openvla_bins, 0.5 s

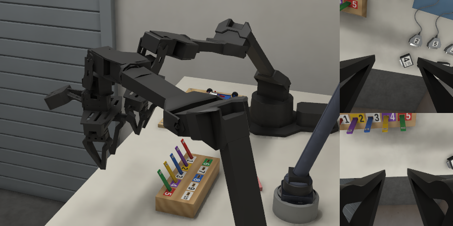R -68 30 1275, -17 86 48, -33 41 -85, 34. L -127 86 1129, 0 93 38, -18 37 -91, 66. Camera 744, 0 -91 -42

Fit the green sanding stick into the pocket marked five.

done
